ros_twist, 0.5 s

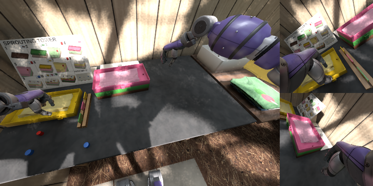R 606 -270 168, 0 0 -100, 80 59 0, 24, tips 15 27 124, 21 66 125, 4 67 125, -12 67 121. L 452 329 117, 0 1 -100, -100 -6 0, 18, tips 15 -23 125, 15 -70 125, 6 -43 75, -10 -40 66. Base. Camera 169 -16 481, 61 -13 -78, -21 -98 0

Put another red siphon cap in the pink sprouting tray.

right_twist: {linear: {x: -0.005, y: -0.115, z: 0.000}, angular: {x: 0.00, y: 0.00, z: 0.36}}
right_gripper: {position: 0.024}
right_thumb: {thumb_x: 0.000, thumb_y: 0.000, thumb_z: 0.000}
right_index: {index_x: 0.000, index_y: 0.000, index_z: 0.000}
right_middle: {middle_x: 0.000, middle_y: 0.000, middle_z: 0.000}
right_ring: {ring_x: 0.000, ring_y: 0.000, ring_z: 0.000}
left_twist: {linear: {x: -0.065, y: 0.107, z: -0.070}, angular: {x: -0.01, y: 0.00, z: 0.03}}
left_gripper: {position: 0.018}
left_thumb: {thumb_x: 0.000, thumb_y: 0.000, thumb_z: 0.000}
left_index: {index_x: 0.000, index_y: 0.000, index_z: 0.000}
left_middle: {middle_x: 0.000, middle_y: 0.000, middle_z: 0.000}
left_ring: {ring_x: 0.000, ring_y: 0.000, ring_z: 0.000}
cmd_vel: {linear: {x: 0.000, y: 0.000}, angular: {z: 0.000}}
